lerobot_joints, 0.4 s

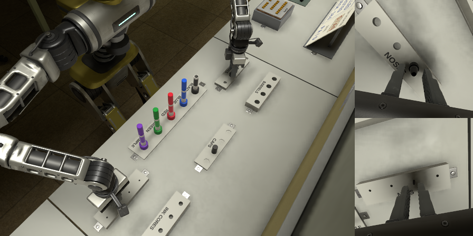R joints 95 80 -114 108 -95 72 -150, 369 -399 65, 0 0 -100, -1 -100 0, 16. L joints 93 67 -116 114 -99 68 -92, 375 301 46, 0 0 -100, 63 -77 0, 33. Torso joints 364. Base. Camera 667 -479 906, -33 43 -84, 80 60 0
{"right_j1.pos": 94.7, "right_j2.pos": 80.2, "right_j3.pos": -113.5, "right_j4.pos": 108.2, "right_j5.pos": -95.4, "right_j6.pos": 71.7, "right_j7.pos": -150.4, "right_grip.pos": 14, "left_j1.pos": 92.8, "left_j2.pos": 66.6, "left_j3.pos": -116.2, "left_j4.pos": 114.0, "left_j5.pos": -99.0, "left_j6.pos": 68.2, "left_j7.pos": -91.8, "left_grip.pos": 30, "t1.pos": 363.5, "forward.pos": 0.0, "left.pos": 0.0, "turn_left.pos": 0.0}

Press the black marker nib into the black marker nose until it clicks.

{"right_j1.pos": 94.6, "right_j2.pos": 80.1, "right_j3.pos": -113.5, "right_j4.pos": 108.2, "right_j5.pos": -95.5, "right_j6.pos": 71.6, "right_j7.pos": -150.4, "right_grip.pos": 14, "left_j1.pos": 92.8, "left_j2.pos": 65.2, "left_j3.pos": -119.6, "left_j4.pos": 112.8, "left_j5.pos": -100.0, "left_j6.pos": 64.8, "left_j7.pos": -91.1, "left_grip.pos": 30, "t1.pos": 363.1, "forward.pos": 0.0, "left.pos": 0.0, "turn_left.pos": 0.0}
